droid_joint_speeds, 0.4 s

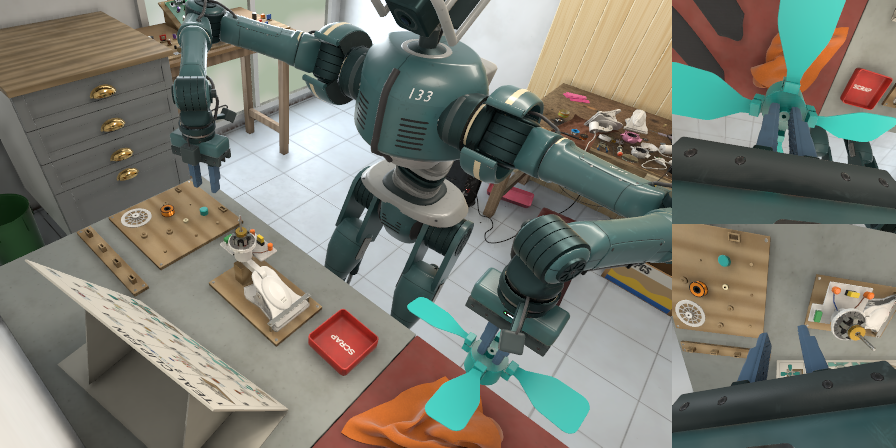R joints 111 56 -111 112 -81 82 32, 422 -244 1021, 0 0 -100, -38 93 0, 34. L joints 116 81 -105 107 -82 100 -152, 386 415 1076, -1 -1 -100, 2 -100 1, 13. Torso joints 430. Base. Camera 821 459 1615, -58 -47 -67, -68 73 7

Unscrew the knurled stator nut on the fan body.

[0.00, -0.65, 0.12, -0.13, 0.17, -0.06, 1.12, 0.69, 0.00, 0.00, 0.00, 0.00, 0.00, -0.01, 0.00, 1.00, 0.003, 0.000, 0.000, 0.000]
